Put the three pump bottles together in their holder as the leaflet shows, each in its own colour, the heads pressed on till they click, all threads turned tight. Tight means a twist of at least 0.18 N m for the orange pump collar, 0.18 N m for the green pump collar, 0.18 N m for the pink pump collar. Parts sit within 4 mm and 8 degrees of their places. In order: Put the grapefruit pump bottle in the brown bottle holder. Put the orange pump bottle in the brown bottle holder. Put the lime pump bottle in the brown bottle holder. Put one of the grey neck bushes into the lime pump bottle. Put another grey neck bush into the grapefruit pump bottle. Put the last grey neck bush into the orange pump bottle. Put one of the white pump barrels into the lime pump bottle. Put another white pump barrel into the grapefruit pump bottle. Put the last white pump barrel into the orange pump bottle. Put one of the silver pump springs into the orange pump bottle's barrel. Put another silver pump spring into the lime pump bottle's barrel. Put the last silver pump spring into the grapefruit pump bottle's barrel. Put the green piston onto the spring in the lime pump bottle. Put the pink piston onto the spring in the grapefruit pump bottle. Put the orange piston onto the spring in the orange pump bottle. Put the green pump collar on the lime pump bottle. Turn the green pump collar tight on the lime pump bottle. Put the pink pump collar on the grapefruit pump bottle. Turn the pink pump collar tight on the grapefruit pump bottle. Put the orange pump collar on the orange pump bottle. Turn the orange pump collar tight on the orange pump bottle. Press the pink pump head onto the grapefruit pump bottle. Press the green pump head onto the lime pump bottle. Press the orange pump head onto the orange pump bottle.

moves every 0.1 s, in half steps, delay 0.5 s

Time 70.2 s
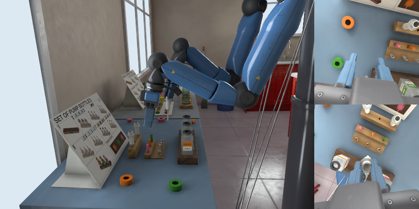C514 R518561512468594485454499589019e600553547 L490576462479598503511500599040e576549452

R488576490509500480500
R493550495504500489500
R500522498
R504506501500500500500
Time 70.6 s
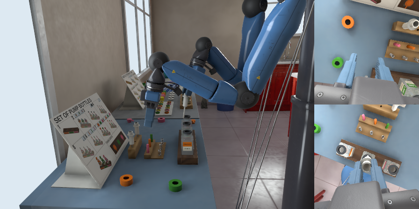C514 R533562514464592483459500591019e612555552 L490575462479598503511500599040e576549453

hold
R500498500
R498500498
R498504498
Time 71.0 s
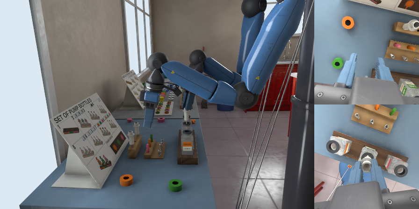C514 R531579512476597489460500592019e611555551 L490576462479598503511500599040e576549453

R500508498502500500500
R500510500
R500510500
R502510500
